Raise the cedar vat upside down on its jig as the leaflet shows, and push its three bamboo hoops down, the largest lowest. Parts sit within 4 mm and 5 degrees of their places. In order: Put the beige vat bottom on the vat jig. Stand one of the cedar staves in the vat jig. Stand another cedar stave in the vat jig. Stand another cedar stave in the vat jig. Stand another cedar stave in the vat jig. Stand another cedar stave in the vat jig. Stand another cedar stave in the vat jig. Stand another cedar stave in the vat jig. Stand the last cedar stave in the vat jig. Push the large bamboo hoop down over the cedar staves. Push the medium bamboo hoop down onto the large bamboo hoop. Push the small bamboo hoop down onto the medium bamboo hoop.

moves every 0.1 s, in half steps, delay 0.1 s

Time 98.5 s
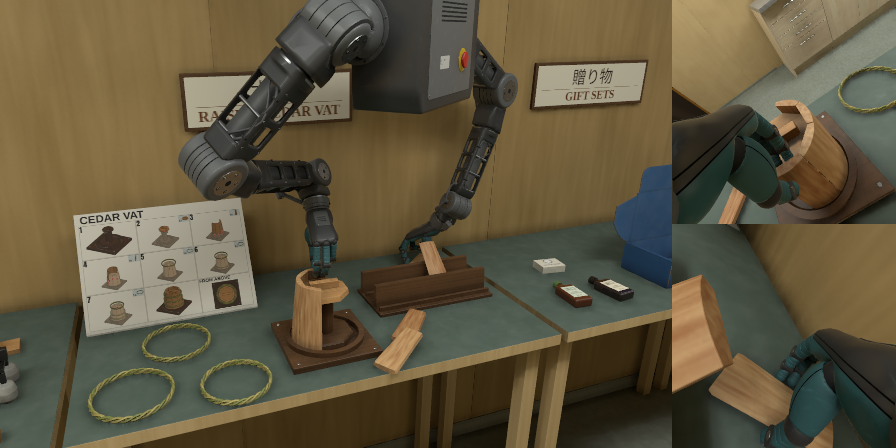C520 R564671641500600501411499545054t515505624i524573625m507575625r490540566e615541649 L487633545495600506469493595022t515472625i523435625m506434625r490460565e442559494

Ri500495500m500495500 Lr500500501
Rt500503500i500499500m500495500
Rt500502500m500495500
Rt500503500i500498499m499500500
Rt500508500i499496499m500499499r500500499
Rt500513500i499494499m500497499r500500497
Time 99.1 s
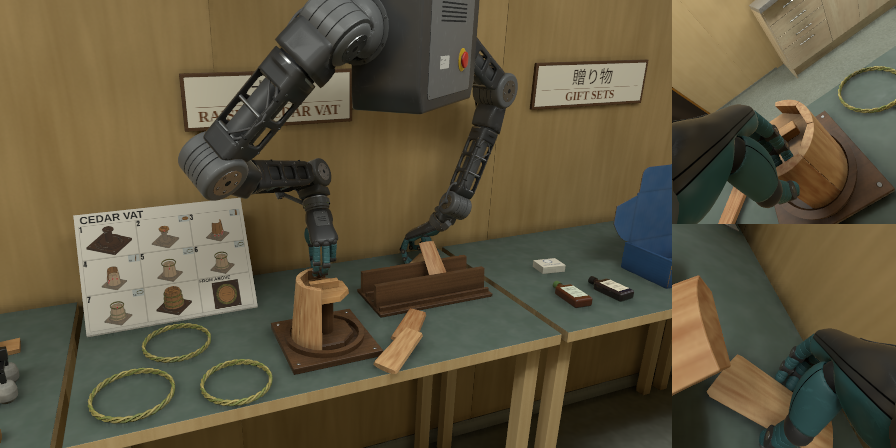C520 R564671641500600501411500545051t515505624i524571625m506570625r490540566e615541649 L487633545495600506469493595022t515472625i523435625m506434625r490460566e442559494

Rt500515500i499494499m500495498
Rm500495499r500500497
Rt501515500i500493499m500495499r500500497
hold
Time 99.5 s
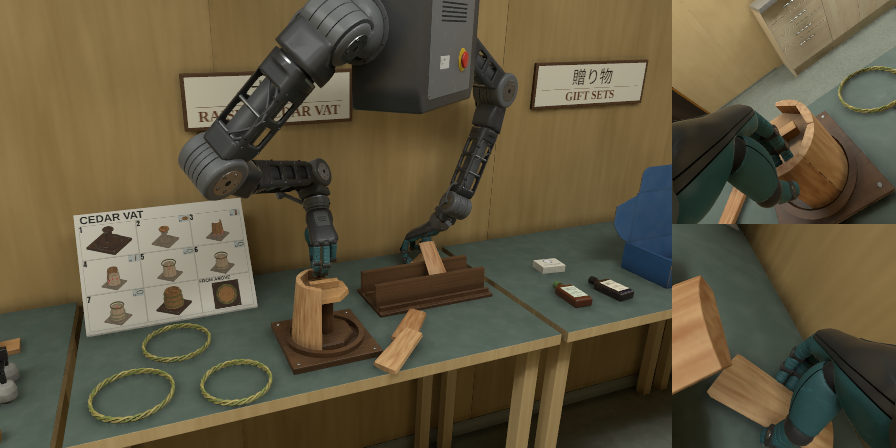C520 R564671641500600500411500545049t515505624i524570625m507569625r490540561e615541649 L487633545495600506469493595022t515472625i523435625m506434625r490460566e442559494

Rr500500497
hold
Rt500515500r500501497 L499498498
R499504498 L500494497
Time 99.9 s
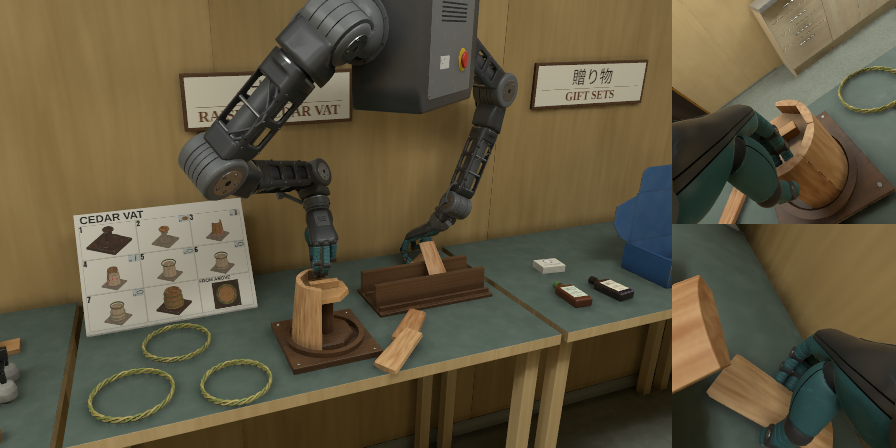C520 R564671641500600501411500545049t515505624i524570625m507569625r490541558e615541649 L487633545495600506469493595022t515472625i523435625m506434625r490460566e442559494

R499502498 L500488497t500502500i501498500m500499500
R499494498r500501498 L500476497
R500484500 L500466497i500498500m500499500
R500474500 L503470500504502502500
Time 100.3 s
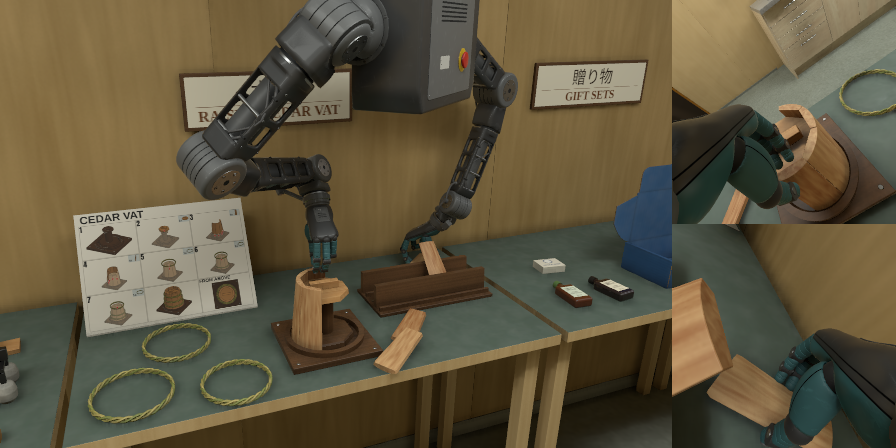C520 R564669640499600501411499545049t515506624i524570625m507570625r490542556e615540650 L487629545495600506469493595025t515473625i524433625m506433625r490460566e441558493

R501470502501502502500 L508482504509502505500
R499470498498508501500 L513486507517504509500
R498470497496516501500 L516486508521506511500
R492458493493530500500 L521484511527508515500
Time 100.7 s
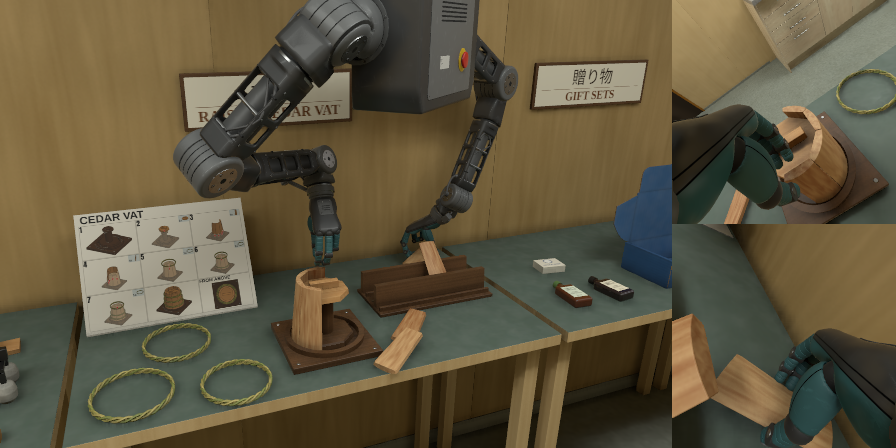C520 R564663640499600500413499550049t515506624i524570625m507570625r490542556e616535652 L489625546490598516472481594026t515473625i523433625m506433625r490460566e440557492

R487444493490544503500 L525484516529508518500
R482432486488554504500 L530486520533508520500
R479430483487556503500 L533490523536508520500
R476430478487556503500 L534494524537508519500
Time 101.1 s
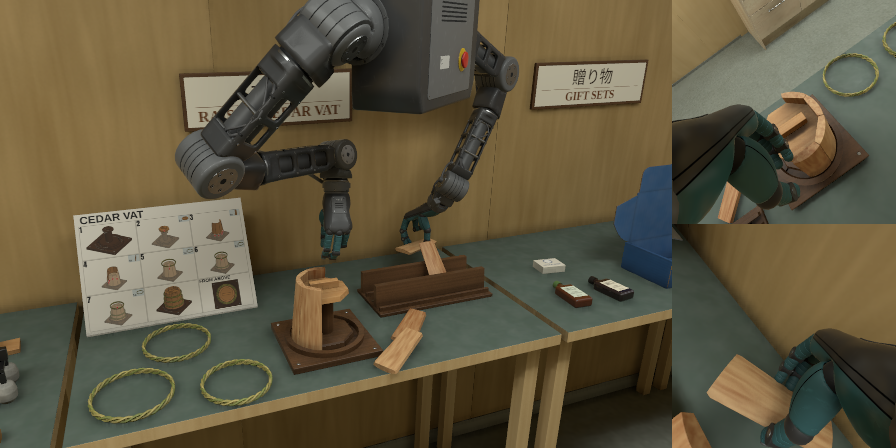C520 R559649637495600492439503579049t515506624i524570625m507570625r490542556e617529655 L495622552478588541483455587026t515473625i523432625m506433625r490460566e441558493

R471432479487558503500t502514500m499494498r500501500 L534496524536508520500
R469434473487558503500 L534500524536508520500
R468436472487558503500e499504498 L535502526536510520500
R464440470487558503500 L535504526536510520500
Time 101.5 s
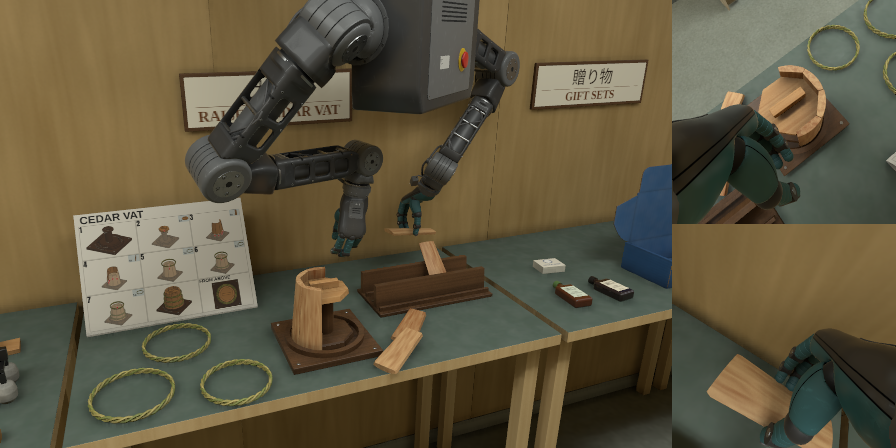C520 R554637632490599487470509595049t516506625i524570625m506570625r490543556e618527656 L500621557470574561494435576026t515473625i523432625m506433625r490460566e445561497

R460442468485558504500 L534506524536510520500
R458446465485556504500 L532508526536508520500
R456448463487556503500 L532510526536508520500
R454452463487558503500 L534510527536510520500e536524518
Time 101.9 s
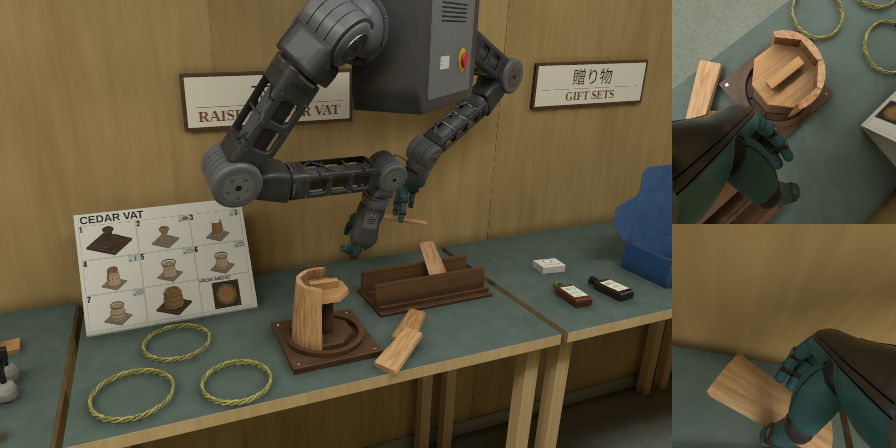C520 R544625624481597484514519597049t516506625i524570625m506570625r490543556e620533650 L508622564465548580511417555026t515473625i523432625m506433625r490460566e450566503

R453454458487558503500 L532512526536510520500e545528496
R451458457487556503500 L532512526536510520500e553532477
R447464455486556505500 L531512527536510520500e555532470
R445472454486558505500e476594374 L529512528535508519500e552530475
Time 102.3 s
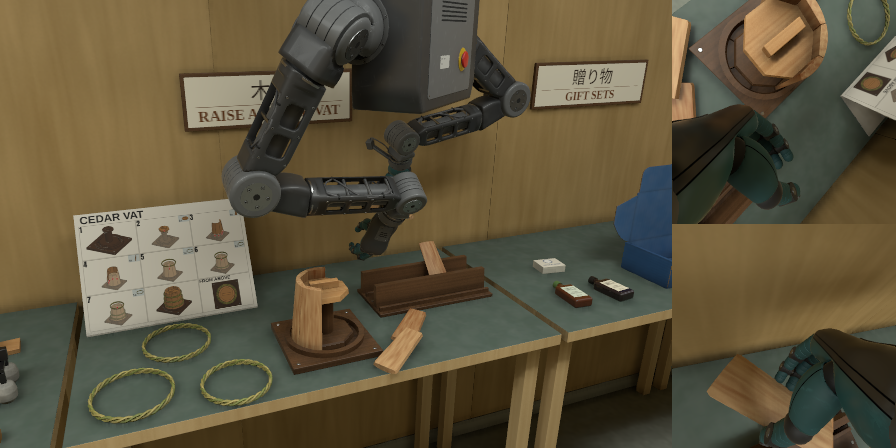C520 R533617615471595484550529582049t516506625i524570625m506570625r490543556e619549633 L514623570466522592527409531026t515473625i523432625m506433625r490460566e460572500

R443478453488558504500e466592344 L528512526532508518500e549524482
R444490450487558503500e453578327 L526510523528508516500e545520486
R445504452487556503500e441558331 L520508520525508513500e539514485
R451522457487554503500 L515506516520506510500e530510487
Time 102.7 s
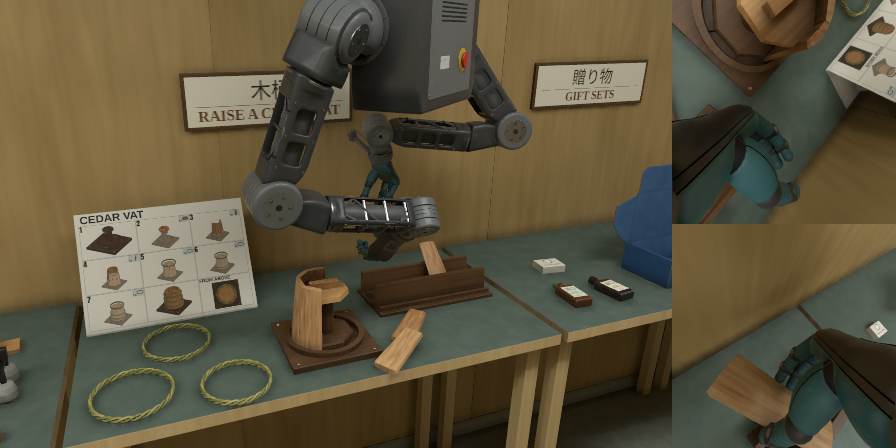C520 R523615607465593488575535557049t516506625i524570625m506570625r490543556e610565600 L519624574469502595537408514026t515473625i523432625m506433625r490460566e470576497

R459534463487550503500 L513506510515504509500e524508492
R472534476492540503500 Le515504496
R483526485494526502500
R495514494498512501500t500514499
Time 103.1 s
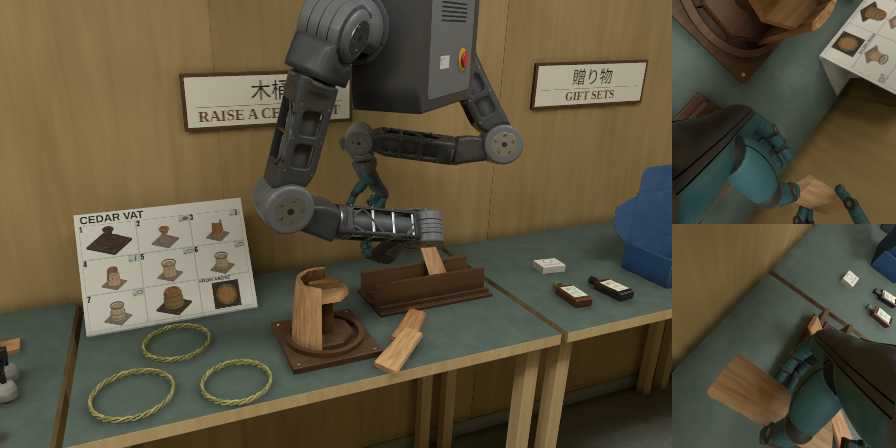C520 R517622601461592493587539530049t516506625i524570625m506570625r490543556e602569586 L521624575471495595541409507026t515473625i523432625m506433625r490460566e473577496

hold
R500500500500500500500
hold
hold
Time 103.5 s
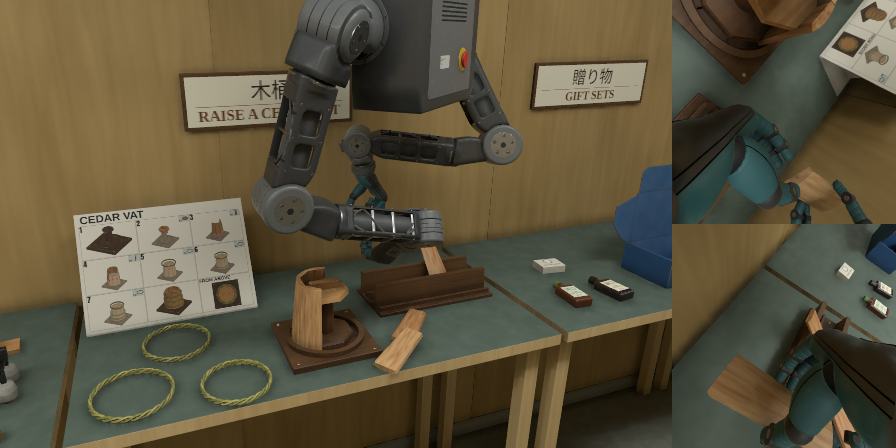C520 R517622601461592493587539529049t515506624i524570625m506570625r490543556e601569586 L521624575471495595540409507026t515473625i523432625m506433625r490460566e473577496

hold
L496500511
L491498522
L488498534501502502500
L490498536t500495500i500504500m500504500
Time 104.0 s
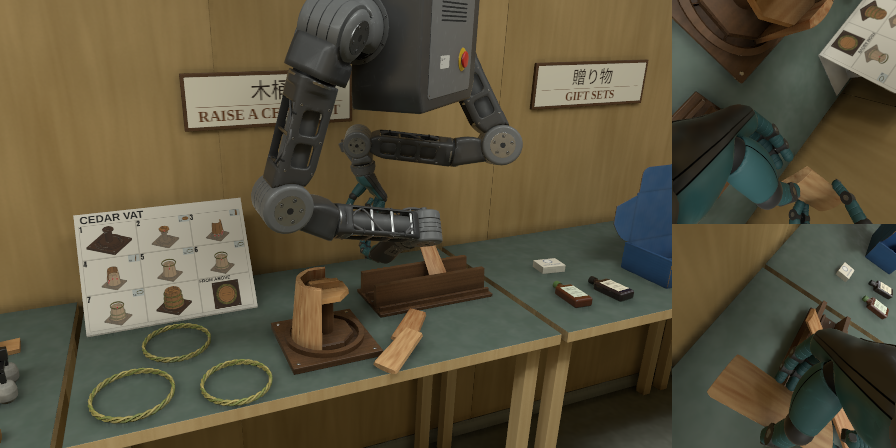C520 R517622601461592493587539530049t515506624i524570625m506570625r490543556e601569586 L519624579471494596541409507026t515473625i523432625m506433625r490460566e472577498

L489498531
L493498523i500504500e504502499
Lt500494498m500502499
L501500502t500499500i500499500m501500500
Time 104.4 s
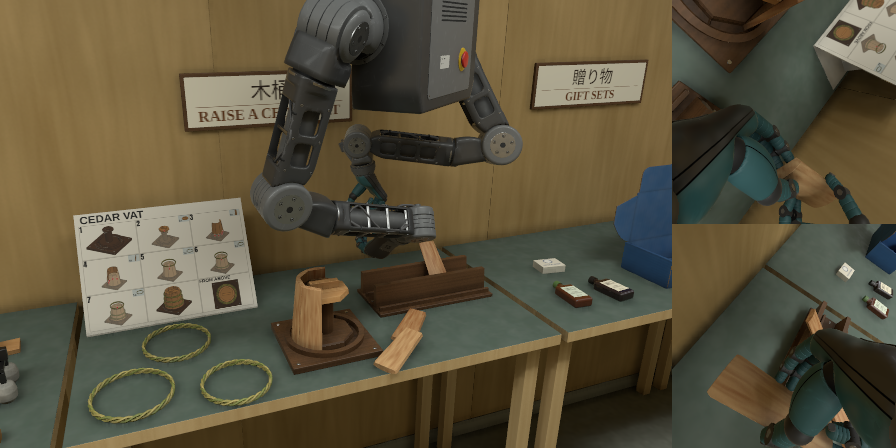C520 R517622601461592493587539530049t515506624i524570625m506570625r490543556e601569586 L518624584471494596541409507016t515468624i523437625m506437625r490460566e473577498

Lt500501500i500501500m500501500
Lt500498500i500504500m500504500
L500500500t500496500
Li500505500m500504500
